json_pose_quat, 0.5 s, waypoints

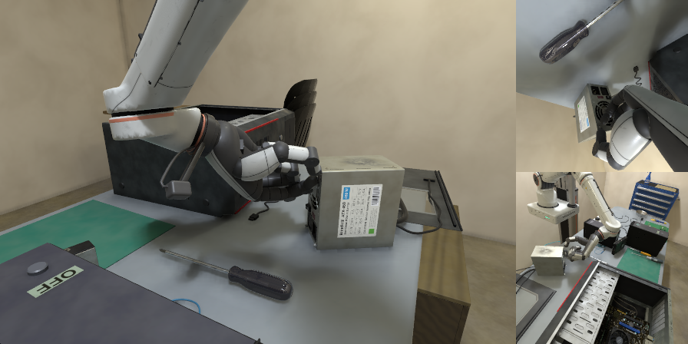R 422 464 143, 52 -86 1, 54 32 -78, 2, tips 24 49 155, 26 83 156, 9 62 99, -14 58 89, -31 57 80. Camera -50 318 314, 82 46 -33, 49 -87 -1
{"arm": {"position": [0.422, 0.464, 0.143], "rotation": [0.406, 0.045, 0.703, -0.583], "gripper": 0.002, "thumb": [0.024, 0.049, 0.155], "index": [0.026, 0.083, 0.156], "middle": [0.009, 0.062, 0.099], "ring": [-0.014, 0.058, 0.089], "little": [-0.031, 0.057, 0.080]}}

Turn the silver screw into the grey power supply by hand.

{"arm": {"position": [0.422, 0.464, 0.142], "rotation": [0.209, -0.164, 0.689, -0.675], "gripper": 0.000, "thumb": [0.024, 0.052, 0.155], "index": [0.027, 0.075, 0.157], "middle": [0.008, 0.061, 0.105], "ring": [-0.014, 0.058, 0.094], "little": [-0.030, 0.056, 0.085]}}
